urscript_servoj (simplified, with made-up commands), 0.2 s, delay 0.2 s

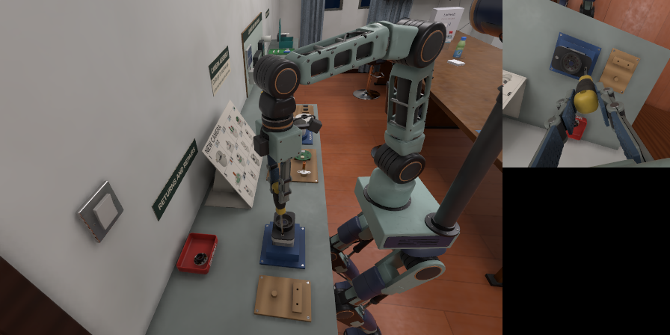R joints -15 7 12 88 -1 85 0, 413 189 295, -1 0 -100, -46 89 1, 31. Torso joints 306. Base. Camera 438 657 731, 7 -79 -61, -100 -3 -7
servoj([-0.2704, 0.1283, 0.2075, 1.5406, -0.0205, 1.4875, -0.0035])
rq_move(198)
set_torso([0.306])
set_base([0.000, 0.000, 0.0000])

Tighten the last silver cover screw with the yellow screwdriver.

servoj([-0.3135, 0.1156, 0.1417, 1.5601, -0.0127, 1.4773, 0.9087])
rq_move(255)
